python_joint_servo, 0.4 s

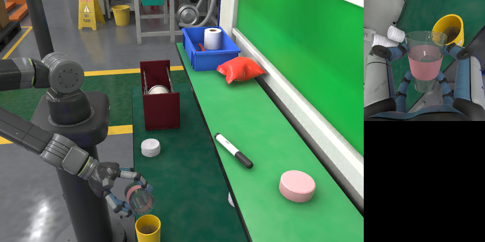R joints -30 -74 -108 130 123 -18 -33, 249 -392 789, 77 -15 -62, -59 22 -78, 81, tips 0 -49 146, 49 5 146, 4 48 146, -45 -4 146. Camera 283 -1043 1460, 12 83 -54, 99 -14 0
arm.servo_j([-0.524, -1.292, -1.884, 2.263, 2.152, -0.314, -0.569])
arm.gripper.move(0.081)
arm.move_thumb(0.000, -0.049, 0.146)
arm.move_index(0.049, 0.005, 0.146)
arm.move_middle(0.004, 0.048, 0.146)
arm.move_ring(-0.045, -0.004, 0.146)

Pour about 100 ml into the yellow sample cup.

arm.servo_j([-0.509, -1.211, -1.967, 2.381, 1.943, 0.045, -0.654])
arm.gripper.move(0.066)
arm.move_thumb(0.000, -0.036, 0.144)
arm.move_index(0.029, 0.000, 0.143)
arm.move_middle(0.000, 0.028, 0.142)
arm.move_ring(-0.027, 0.000, 0.142)
